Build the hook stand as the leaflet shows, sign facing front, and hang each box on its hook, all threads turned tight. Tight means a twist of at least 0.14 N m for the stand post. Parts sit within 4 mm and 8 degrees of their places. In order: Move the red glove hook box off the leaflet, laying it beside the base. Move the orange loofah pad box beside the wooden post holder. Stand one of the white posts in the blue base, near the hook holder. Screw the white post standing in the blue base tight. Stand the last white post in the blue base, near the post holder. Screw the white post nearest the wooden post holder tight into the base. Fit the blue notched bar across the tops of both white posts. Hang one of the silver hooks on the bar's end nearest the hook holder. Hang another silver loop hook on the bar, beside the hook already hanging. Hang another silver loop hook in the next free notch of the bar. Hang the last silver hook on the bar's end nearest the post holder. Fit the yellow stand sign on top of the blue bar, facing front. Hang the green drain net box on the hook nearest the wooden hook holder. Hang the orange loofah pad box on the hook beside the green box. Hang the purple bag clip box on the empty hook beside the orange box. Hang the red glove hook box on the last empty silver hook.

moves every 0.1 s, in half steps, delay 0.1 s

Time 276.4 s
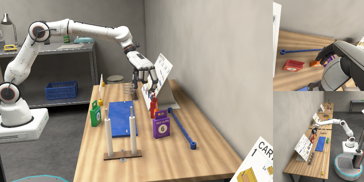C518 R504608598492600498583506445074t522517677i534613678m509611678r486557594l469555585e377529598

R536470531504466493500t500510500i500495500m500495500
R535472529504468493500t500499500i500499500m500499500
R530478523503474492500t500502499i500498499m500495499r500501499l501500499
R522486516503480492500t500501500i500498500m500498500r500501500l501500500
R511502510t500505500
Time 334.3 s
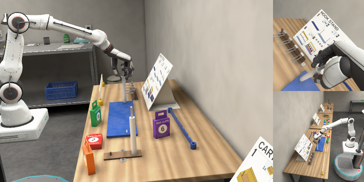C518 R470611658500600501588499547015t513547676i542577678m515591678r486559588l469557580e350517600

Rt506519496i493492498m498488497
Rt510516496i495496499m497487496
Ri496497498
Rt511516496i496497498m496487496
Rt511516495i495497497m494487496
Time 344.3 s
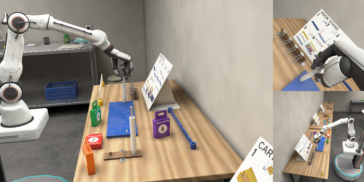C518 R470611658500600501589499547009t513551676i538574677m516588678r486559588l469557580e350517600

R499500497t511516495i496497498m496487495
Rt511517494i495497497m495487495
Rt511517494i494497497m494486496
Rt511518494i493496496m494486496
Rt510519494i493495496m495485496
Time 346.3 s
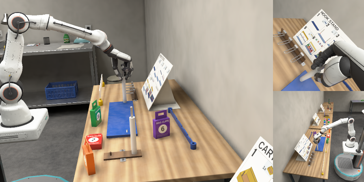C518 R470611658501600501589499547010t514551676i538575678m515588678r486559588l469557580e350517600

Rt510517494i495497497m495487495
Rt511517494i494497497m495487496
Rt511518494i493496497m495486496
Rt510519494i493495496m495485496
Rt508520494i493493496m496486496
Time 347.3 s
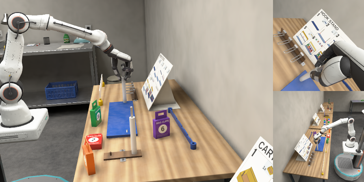C518 R470611657500600501589499547012t531550676i527589677m502578678r486559588l469557580e350517600

Rt492496500i509497500m503508500
Rt484496500i512491500m510512500
Rt482499500i511487500m514511500
Rt487503500i505488500m511505500
Rt497510499i498490499m505496499
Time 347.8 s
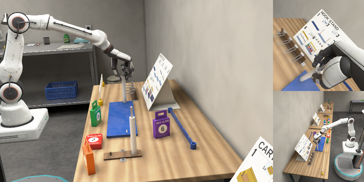C518 R470611658500600501588499547019t518546676i540582678m510590678r486559588l469557580e350517600

Rt504516497i493491498m500489498
Rt507518496i493492498m498488497
Rt510516496i495496499m497487496
Ri496497498
Rt511516495i496497497m495487495
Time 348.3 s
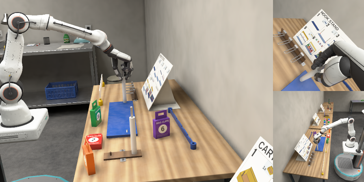C518 R470611658500600501588499547009t513551676i538575678m516588678r486559588l469557580e350517600

Rt511517495i495497497m494487496
Rt512517494i494497497m494486496
Rt511518494i493496497m495485496
Rt509519494i493494496m496485496
Rt506520494i494492496m497486496
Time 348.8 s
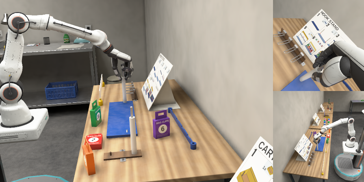C518 R470611657501600501588499547013t524550677i532585678m508582678r486559588l469557580e350517600

Rt504520494i495491496
Rt504502499i498501499m497498500
Rt504499499i501504499m495501500
Rt502497499i503503499m496503500
Rt496496500i507499500m500507500
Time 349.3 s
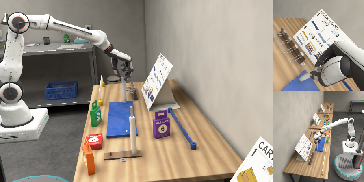C518 R470611657500600501589499547012t531550676i527589678m503578678r486559588l469557580e350517600

Rt488496500i511493500m507510500
Rt482498500i512487500m513511500
Rt484501500i507487500m513507500
Rt492506499i501490499m508500499
Rt501514498i495491498m502492498
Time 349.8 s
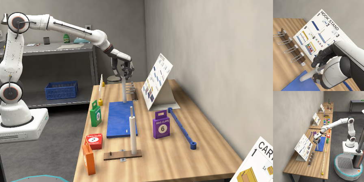C518 R470611658500600501588499547016t513547676i542578678m514591678r486559588l469557580e350517600

Rt506518496i493492497m498488497
Rt510516497i495496499m497487497
Ri496497499
Rt511516496i496497499m496487496
Rt511517494i495497497m495487495
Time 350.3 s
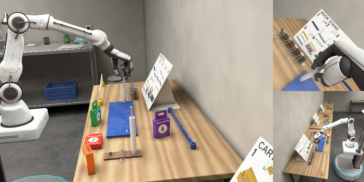C518 R470611658501600501588499547010t514551677i538576678m516588678r486559588l469557580e350517600

Rt511517494i494497497m494486496
Rt511518494i493496497m494486496
Rt510519494i493494496m495486496
Rt508520494i494493496m496486496
Ri495492496m498487497
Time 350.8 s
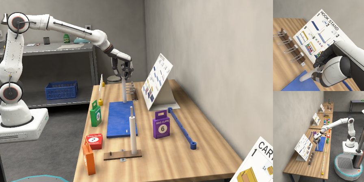C518 R470611657501600501588499547012t525550677i530585678m507581678r486559588l469557580e350517600

Rt505503499i497501499m497497500
Rt504500499i500503499m496500500
Rt503498499i502503499m496502500
Rt499497500i505500500m498505500
Rt491495500i509495500m504509500
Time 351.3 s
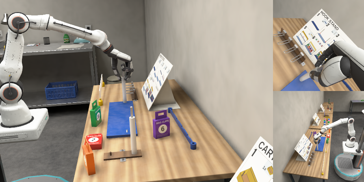C518 R470611658500600501589499547013t532550676i528590677m501579678r486559588l469557580e350517600

Rt483497500i512489500m511512500
Rt482499500i510487500m514510500
Rt489504500i504489500m510503500
Rt498511499i497491499m504495499
Rt505518496i493492497m500489497
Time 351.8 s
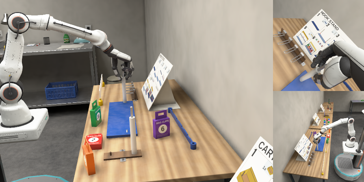C518 R470611658500600501588499547014t513548676i542576678m515591678r486559588l469557580e350517600

Rt506519496i493492498m498488497
Rt510516496i496496499m497487496
Ri496497498m496487496
R499500497t511516494i496497497m495487495
Rt511517494i494497497m494486496
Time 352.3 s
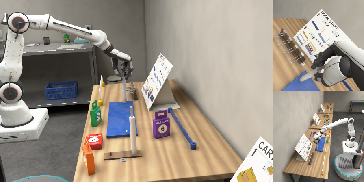C518 R470611658501600501588499547010t514551677i537576678m515588678r486559588l469557580e350517600

Rt511518494i494496497m494486496
Rt510519494i493495496m495486496
Rt508520494i493494496m496486496
Rt506520494i494493496m497486496
Rt504520494i495491497
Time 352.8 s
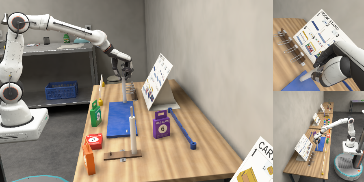C518 R470611657501600501588499547012t525550677i531585678m507582678r486559588l469557580e350517600

Rt504501499i499502499m497498500
Rt504498499i501504499m496501500
Rt501497499i504502499m496503500
Rt494496500i508498500m501508500
Rt486496500i512492500m508511500
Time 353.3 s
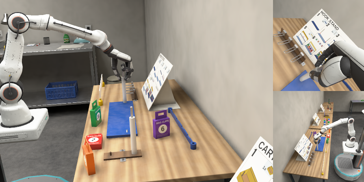C518 R470611657500600501589499547013t532550676i528590677m501579678r486559588l469557580e350517600

Rt482498500i511487500m514511500
Rt486501500i506488500m512506500
Rt494507499i500490499m507499499
Rt502515497i495491498m501491498
Rt506519496i493492497m498488497
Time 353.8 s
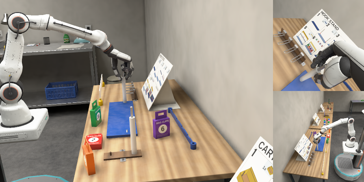C518 R470611658500600501588499547012t513550676i541575677m516590677r486559588l469557580e350517600

Rt509516497i495496499m497487497
Rt510516496i496497499
Rt511516496i496497499m496487496
Rt511517494i495497497m495487495
Rt511517494i494497497m494486496
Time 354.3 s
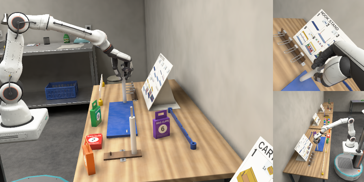C518 R470611658501600501588499547010t516551677i537577678m515587678r486559588l469557580e350517600

Rt510518494i493496496m494486496
Rt509519494i493495496m495485496
Rt507520494i493493496m497486496
Rm498487496
Rt504502499i498501499m497497500
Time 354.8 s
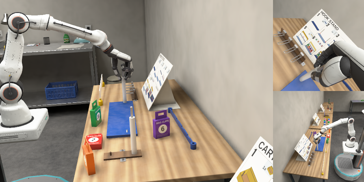C518 R470611657501600501588499547011t528551677i528587678m506579678r486559588l469557580e350517600

Rt504499499i501503499m495500500
Rt503498499i502503499m496502500
Rt498496500i505500500m499505500
Rt489495500i510495500m506510500
Rt483497500i512489500m512511500
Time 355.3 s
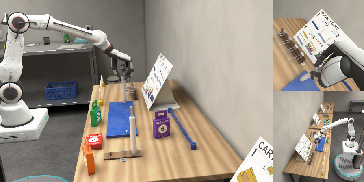C518 R470611658500600501589499547015t532549676i530590677m501580678r486559588l469557580e350517600

Rt483500500i509487500m514509500
Rt491505500i503489500m509502500
Rt499513498i496491499m503494498
Rt505518496i492491497m499488497
Rt509516496i494496498m497487496
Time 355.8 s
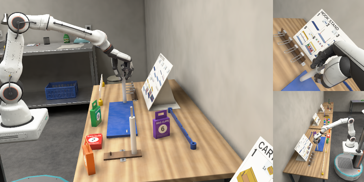C518 R470611658500600501588499547011t513550676i541575677m516590678r486559588l469557580e350517600

Rt510516496m497487496
Ri496497498m496487496
Rt510517495i495497498m495487496
Rt510517494i494497497m494487496
Rt510518494i494496497m494486496
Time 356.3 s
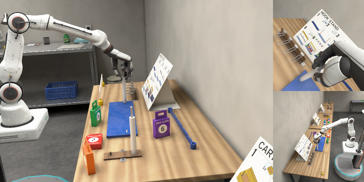C518 R470611658500600501588499547011t517550676i537578678m514587678r486559588l469557580e350517600

Rt509519494i493495496m495485496
Rt508520494i493494496m496485496
hold
Rt505503499i497501499m498496500
Rt504500499i500502499m496499500
